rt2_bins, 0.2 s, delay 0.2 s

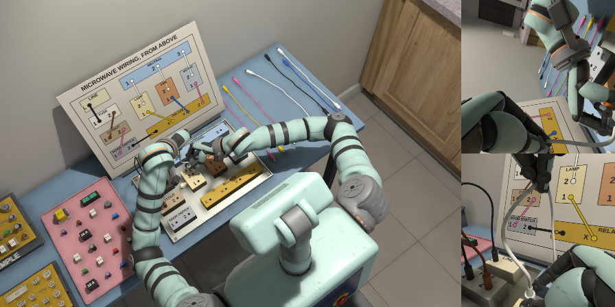R 523 13 70, -6 73 -69, 99 14 5, 1, tips 12 28 105, 13 47 106, 6 37 53. L 548 15 187, 50 0 -87, -20 97 -12, 0, tips 8 -37 105, 14 -40 105, 5 -39 53. Base. Camera -101 201 1289, 42 -23 -88, -58 -81 -6

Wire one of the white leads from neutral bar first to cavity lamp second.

0 125 127 126 118 132 129 255 128 128 128 128 128 128 128 128 128 127 128 124 128 128 128 255 128 128 128 128 128 128 128 128 128 128 128 128
